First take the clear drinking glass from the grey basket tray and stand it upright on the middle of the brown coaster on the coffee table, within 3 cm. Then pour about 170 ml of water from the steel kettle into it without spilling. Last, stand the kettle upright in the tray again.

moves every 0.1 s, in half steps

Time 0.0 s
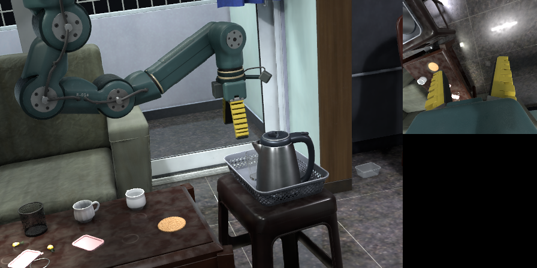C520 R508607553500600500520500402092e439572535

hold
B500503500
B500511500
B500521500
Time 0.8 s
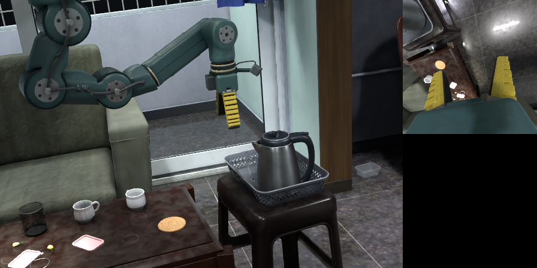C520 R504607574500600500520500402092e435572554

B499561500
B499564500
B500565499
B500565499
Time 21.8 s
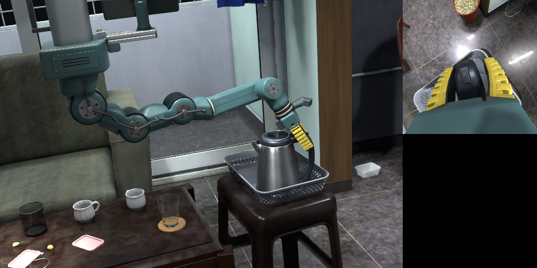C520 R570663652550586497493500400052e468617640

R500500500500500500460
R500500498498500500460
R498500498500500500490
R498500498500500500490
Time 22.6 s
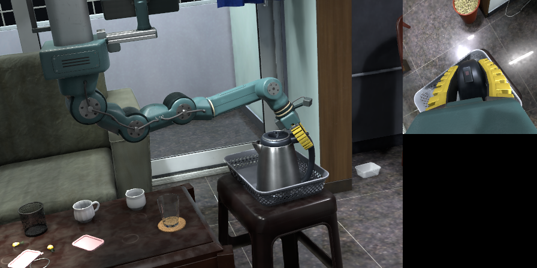C520 R570663653550586497493500400037e468617640

hold
R499500496498506500500
R497500494498512500500
R495500491500518502500
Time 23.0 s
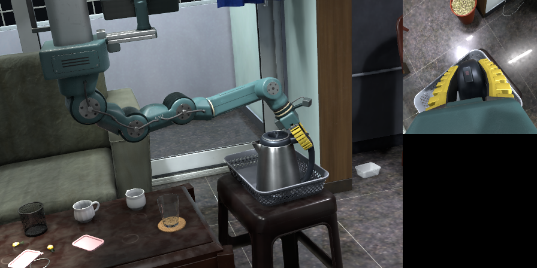C520 R570663652550586494488500401037e468617640

R493500491500524502500
R491500491498528502500
R489500490498528500500
R491500491498528500500
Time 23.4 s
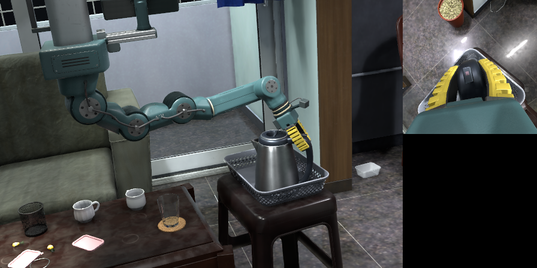C520 R568663649548586484469500405037e468617642

R489500490500528500500
R489500492500528502500
R487500494500528502500
R485500492500528500500
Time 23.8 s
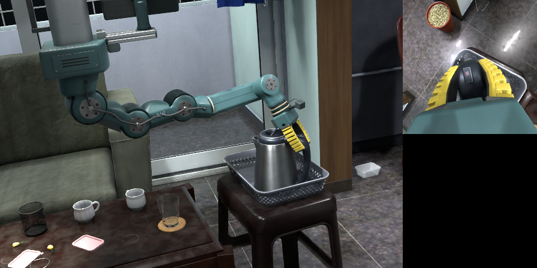C520 R565663647543587475449500414037e469616643

R485500490498528500500
R485500488498528500500
R486500486500526502500
R490500486500520502500
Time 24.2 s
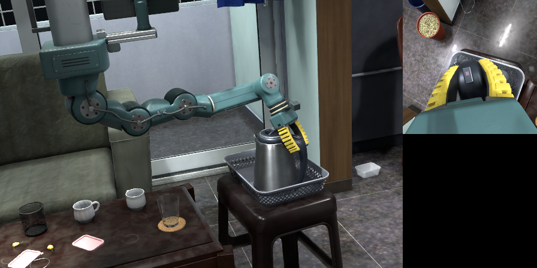C520 R562663645537587467433500426037e469615644

R491500491500514500500
R495500493
Re504520503
Re504518503
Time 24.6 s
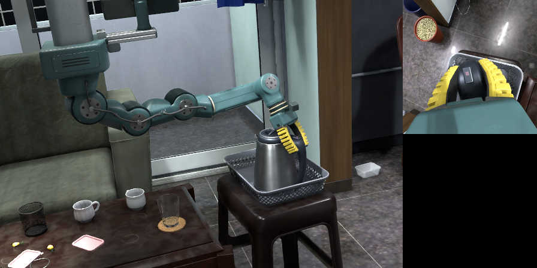C520 R562663644536586465430500428037e469615644

Re504516501
Re504510501
Re504510501
Re504510501
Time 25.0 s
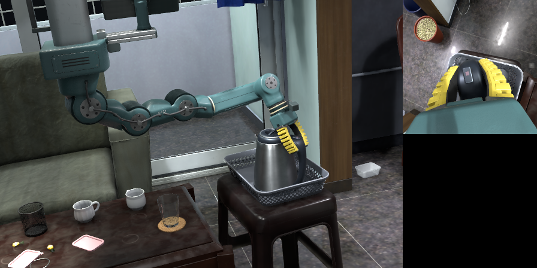C520 R562663644536586465430500428037e469616645

R500500500500500500529
hold
hold
R500500500
